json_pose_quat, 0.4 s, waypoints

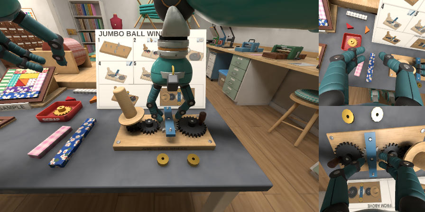R 449 -26 66, 0 0 -100, 1 100 0, 32, tips 0 -25 145, 12 24 147, -12 24 147. L 462 244 202, 58 1 -81, 11 -99 7, 31, tips 0 25 146, 12 -24 147, -12 -23 146. Base. Head 0 32. Camera 197 0 251, 85 0 -53, 0 -100 0
{"right": {"position": [0.449, -0.026, 0.066], "rotation": [0.002, 0.005, 1.000, 0.000], "gripper": 0.032, "thumb": [0.000, -0.025, 0.145], "index": [0.012, 0.024, 0.147], "middle": [-0.012, 0.024, 0.147]}, "left": {"position": [0.462, 0.244, 0.202], "rotation": [0.015, 0.950, 0.060, 0.305], "gripper": 0.031, "thumb": [0.000, 0.025, 0.146], "index": [0.012, -0.024, 0.147], "middle": [-0.012, -0.023, 0.146]}, "base": [0.000, 0.000, 0.000], "head": [0.002, 0.562]}

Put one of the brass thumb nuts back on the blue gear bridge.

{"right": {"position": [0.409, -0.047, 0.090], "rotation": [0.002, 0.002, 1.000, 0.000]}, "left": {"position": [0.462, 0.244, 0.201], "gripper": 0.032, "index": [0.012, -0.023, 0.147]}}
